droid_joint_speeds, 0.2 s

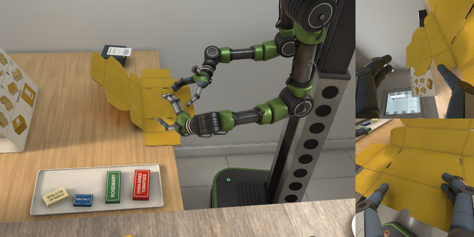R joints -4 -20 103 65 -70 23, 452 -48 37, 73 42 -54, 51 -86 2, 110, tips 0 -64 145, 12 63 147, -12 63 146. L joints 20 -14 105 46 -62 -83, 522 175 130, 71 -70 2, 18 16 -97, 95, tips 0 57 145, 12 -55 147, -12 -55 147. Torso joints 721. Base. Camera 462 1388 1096, 0 -77 -64, -100 -4 5

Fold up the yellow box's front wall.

[-0.09, -0.49, 0.37, -0.14, 0.51, 0.48, 0.13, 0.000, 0.000, 0.000, 0.000, 0.000, 0.000, 0.000, 0.000, 0.000, -0.58, -0.37, 0.51, -0.20, -0.24, 2.39, 0.24, 0.000, 0.000, 0.000, 0.000, 0.000, 0.000, 0.000, 0.000, 0.000, 0.000, 0.000, 0.000, 0.00]
